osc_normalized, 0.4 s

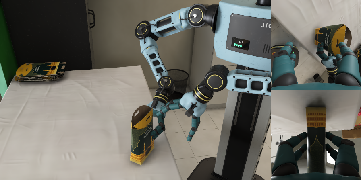R 454 -245 85, 84 13 -53, -15 99 0, 42, tips 19 -28 130, 19 30 131, -19 30 131, -19 -30 131. L 469 -112 201, 18 -47 -86, 13 -86 50, 112, tips 19 66 131, 19 -66 131, -19 -66 131, -19 66 131. Camera 1144 234 771, -68 -53 -51, -60 80 -2

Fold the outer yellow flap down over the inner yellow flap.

[-0.003, 0.001, -0.001, 0.000, 0.000, 0.000, 0.51, 0.000, 0.000, 0.000, 0.000, 0.000, 0.000, 0.000, 0.000, 0.000, 0.000, 0.000, 0.000, 0.000, 0.000, 0.000, 0.000, 0.000, 0.000, -1.00, 0.000, 0.000, 0.000, 0.000, 0.000, 0.000, 0.000, 0.000, 0.000, 0.000, 0.000, 0.000]
